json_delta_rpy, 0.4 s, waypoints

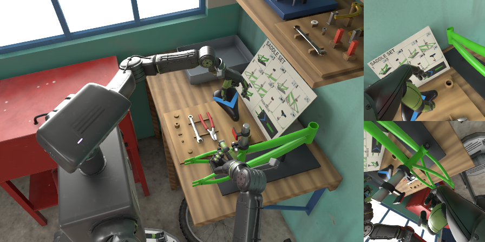R 399 106 1063, -15 98 10, -5 9 -99, 8, tips 17 31 106, 18 63 108, 7 43 74, -10 40 66, -22 39 59. L 574 370 995, 0 -19 -98, -100 3 0, 68, tips 15 -5 124, 23 -89 126, 6 -89 125, -10 -40 66, -22 -39 60. Base. Camera 153 -462 1898, 14 64 -75, 96 -28 -5

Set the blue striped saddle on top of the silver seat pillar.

{"right": {"position": {"x": 0.0, "y": -0.3, "z": 0.0}, "grip": 0.07, "thumb": {"thumb_x": 0.0, "thumb_y": 0.6, "thumb_z": 0.3}, "index": {"index_x": -0.1, "index_y": 0.1, "index_z": 0.4}, "middle": {"middle_x": 0.0, "middle_y": 0.1, "middle_z": 0.2}, "ring": {"ring_x": 0.0, "ring_y": 0.1, "ring_z": -0.2}, "little": {"little_x": 0.3, "little_y": 0.7, "little_z": -0.3}}, "left": {"position": {"x": 26.8, "y": 80.2, "z": -93.0}, "rotation": {"roll": -4.4, "pitch": -0.3, "yaw": -0.4}, "thumb": {"thumb_x": -0.1, "thumb_y": -0.3, "thumb_z": 0.0}, "index": {"index_x": 0.0, "index_y": -0.2, "index_z": 0.0}, "middle": {"middle_x": -0.1, "middle_y": -0.9, "middle_z": 0.6}, "ring": {"ring_x": 0.0, "ring_y": 0.1, "ring_z": -0.4}, "little": {"little_x": 0.1, "little_y": -0.1, "little_z": -0.5}}, "base": {"forward": -0.1, "left": -0.1, "turn_left": 0.0}}
